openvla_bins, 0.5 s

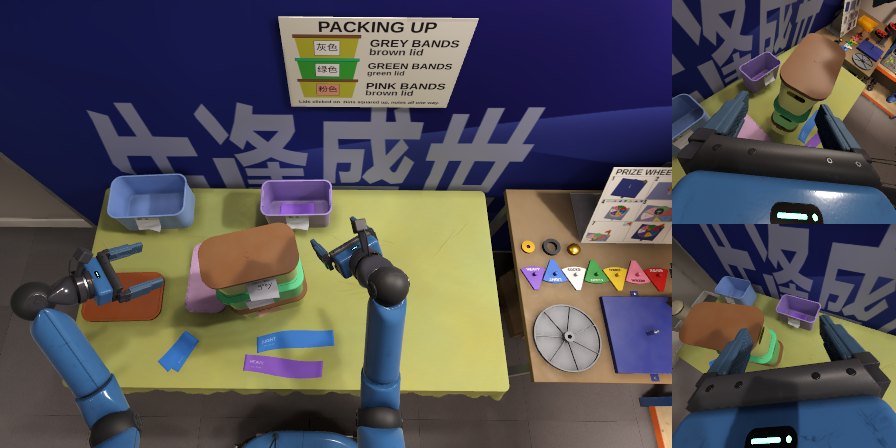R -1 25 1013, -44 -40 80, 85 -49 22, 94. L -433 95 1027, 70 -25 67, 59 73 -34, 94. Base. Camera 2247, 0 -38 -93

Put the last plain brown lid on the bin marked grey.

done
